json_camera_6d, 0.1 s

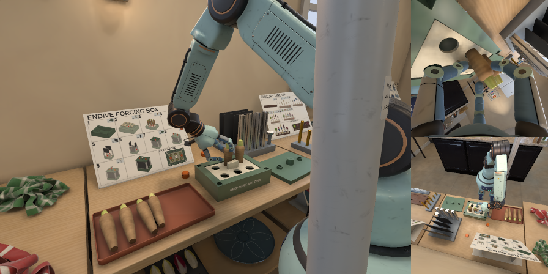R 70 58 800, 63 54 56, 48 -84 27, 48, tips 0 -32 146, 28 16 146, -28 16 146. Base. Camera 449, 0 -94 -34
{"arm": {"position": [0.070, 0.058, 0.800], "rotation": [-0.611, -0.101, 0.785, 0.479, -0.836, 0.266], "gripper": 0.048, "thumb": [0.000, -0.032, 0.146], "index": [0.028, 0.016, 0.146], "middle": [-0.028, 0.016, 0.146]}, "base": [0.000, 0.000, 0.000]}

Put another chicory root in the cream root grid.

{"arm": {"position": [0.053, 0.037, 0.776], "rotation": [-0.669, -0.085, 0.738, 0.470, -0.817, 0.332], "gripper": 0.047, "thumb": [0.000, -0.032, 0.146], "index": [0.028, 0.016, 0.146], "middle": [-0.028, 0.016, 0.146]}, "base": [0.000, 0.000, 0.000]}
